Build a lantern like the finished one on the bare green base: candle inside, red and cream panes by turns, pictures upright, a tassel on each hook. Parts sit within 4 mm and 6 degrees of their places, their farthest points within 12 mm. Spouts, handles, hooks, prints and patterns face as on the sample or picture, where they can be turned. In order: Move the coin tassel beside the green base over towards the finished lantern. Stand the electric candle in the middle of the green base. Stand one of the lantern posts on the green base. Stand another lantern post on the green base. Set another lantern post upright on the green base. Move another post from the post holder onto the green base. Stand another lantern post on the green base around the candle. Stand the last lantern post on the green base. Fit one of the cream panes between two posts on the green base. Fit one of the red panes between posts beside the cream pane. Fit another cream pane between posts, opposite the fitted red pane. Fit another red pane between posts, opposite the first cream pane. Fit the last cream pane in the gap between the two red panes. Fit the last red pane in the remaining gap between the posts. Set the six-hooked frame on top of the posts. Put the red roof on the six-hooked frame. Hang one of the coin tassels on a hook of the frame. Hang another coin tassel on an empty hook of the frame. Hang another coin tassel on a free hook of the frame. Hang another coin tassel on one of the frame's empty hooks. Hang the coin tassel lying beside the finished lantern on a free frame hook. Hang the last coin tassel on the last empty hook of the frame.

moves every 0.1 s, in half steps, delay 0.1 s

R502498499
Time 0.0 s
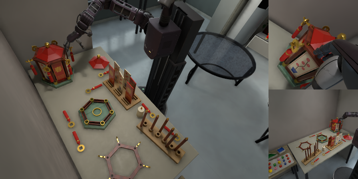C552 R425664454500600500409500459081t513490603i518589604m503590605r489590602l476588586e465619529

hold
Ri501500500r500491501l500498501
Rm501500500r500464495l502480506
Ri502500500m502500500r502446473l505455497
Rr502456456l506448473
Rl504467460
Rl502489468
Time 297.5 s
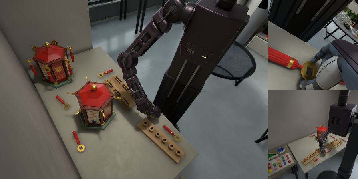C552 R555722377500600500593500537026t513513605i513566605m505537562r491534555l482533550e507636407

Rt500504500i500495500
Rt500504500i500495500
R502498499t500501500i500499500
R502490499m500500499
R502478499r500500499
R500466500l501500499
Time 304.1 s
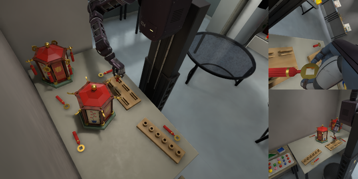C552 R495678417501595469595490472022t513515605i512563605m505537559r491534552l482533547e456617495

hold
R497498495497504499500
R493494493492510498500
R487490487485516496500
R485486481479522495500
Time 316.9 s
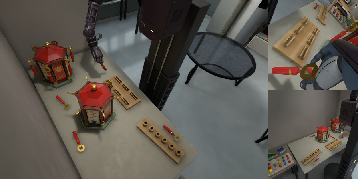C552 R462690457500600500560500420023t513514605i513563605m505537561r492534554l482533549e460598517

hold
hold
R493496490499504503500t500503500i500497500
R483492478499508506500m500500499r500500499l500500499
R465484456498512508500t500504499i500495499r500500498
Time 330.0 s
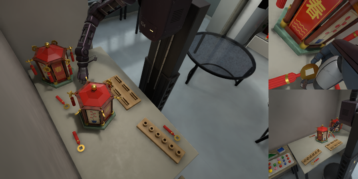C552 R445702418500600500513500401023t512514605i512563606m505536561r492534554l482533549e458621492

R502452499
R502456499
R503462498
R502470499
R502482499
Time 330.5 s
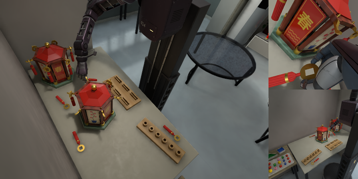C552 R445691418500600500513500401023t512514605i512563606m505536561r492534554l482533549e455616496

R502492499
hold
hold
R502486499t500504499i500496499m500500499r500500499
R502470499t500505499m500500498l500500499
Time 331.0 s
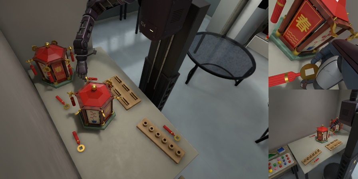C552 R445689418500600500513500401023t512514605i512563606m505536561r492534554l482533549e455615497

R502442499t500506499i500495499r500501498
R502420499l500500499
R502406499t501505500m500500499l500500499
R502402499
R502400499
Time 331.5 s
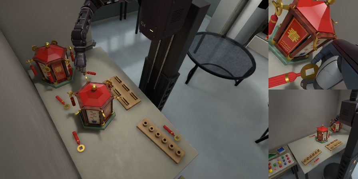C552 R445672418500600500513500401022t513515605i512562605m505536559r492535552l482533547e453608501

R502400499
R503402498
R503402498
R502402499t499505499i501495499r500500499
R502408499
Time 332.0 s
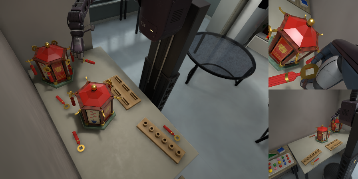C552 R445647418500600500513500401022t513515605i512562605m505536559r492535552l482533547e451597505

R503430498
R502454499
R502478499
hold
hold
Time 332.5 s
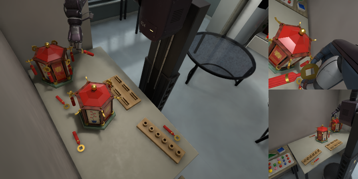C552 R445634418500600500513500401022t512515604i512562605m505536559r492535551l482533547e449592506

hold
hold
hold
R503500498
hold
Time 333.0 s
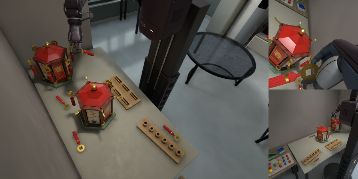C552 R445634418500600500513500401022t512515604i512562605m505536559r492535551l482533547e449592506

R503500498
hold
hold
B500503503
B498513512
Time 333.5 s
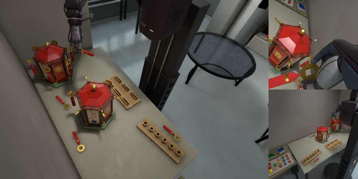C552 R445634418500600500513500401022t512515604i512562605m505536559r492535551l482533547e449592506

B496527525
B494541537
B493552547
B492558554
B490562558
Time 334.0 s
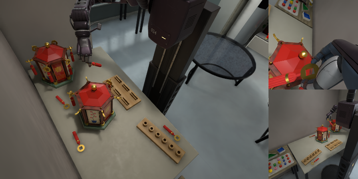C552 R459634396500600500523500403022t512515604i512562605m505536559r492535551l482533547e454592484

B490561557
B491557553
Rt501505500 B492550547
B494540537
B496527525
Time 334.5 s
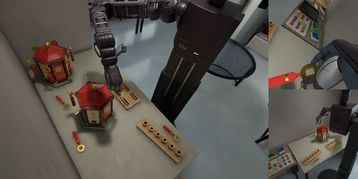C552 R497634356500600500543500410022t512515605i512562605m505536559r492535551l482533547e472592444

B499513512
hold
hold
R497502502
hold
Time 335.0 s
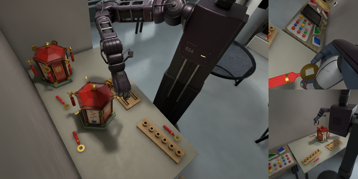C552 R502634351500600500546500411022t512515605i512562605m505536559r492535551l482533547e477592435

hold
hold
hold
hold
R502508506497504502500
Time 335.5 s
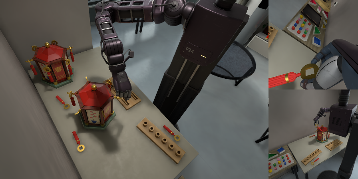C552 R503634351500600500546500411022t512515605i512562605m505536559r492535551l482533547e477592435

R505520511492510506500
R509534520484518508500
R509542528479522512500
R510546532477524513500
R510548532477524513500
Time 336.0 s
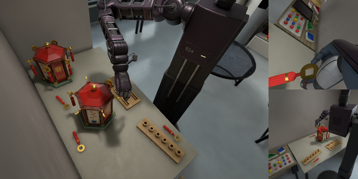C552 R503642355493599489534492406022t512515605i512562605m505536559r492535551l482533547e479591443

R510548529476524514500
R510548529476524514500
R510548529475524512500
R509546528476524511500
R507538522481520511500
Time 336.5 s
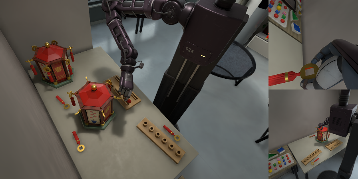C552 R505654363479594472516475404022t512515605i512562605m505536559r492535551l482533547e483592452

R504526514487516509500
R502514506
R501506502497504502500
hold
hold
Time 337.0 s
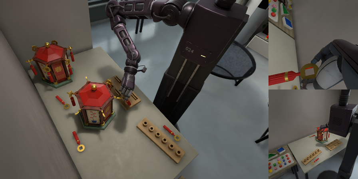C552 R506659365471590467508468406022t512515605i512562605m505536559r492535551l482533547e487598456

hold
hold
hold
R501498497
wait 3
R502508503497504502500
R503518508493508504500
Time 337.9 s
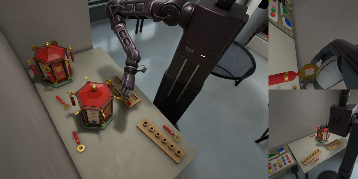C552 R505658365471590467508468406022t512515605i512562605m505536559r492535551l482533547e487598456

R504532517487514509500
R504540524482520509500
R506546527479524512500
R506546527479522512500e551552521
R506538520483518511500
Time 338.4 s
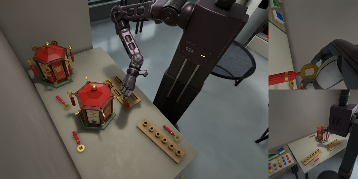C552 R505665369463585462500459409022t512515605i512562605m505536559r492535551l482533547e495607461

R504526514488512508500
hold
R501504502
hold
hold
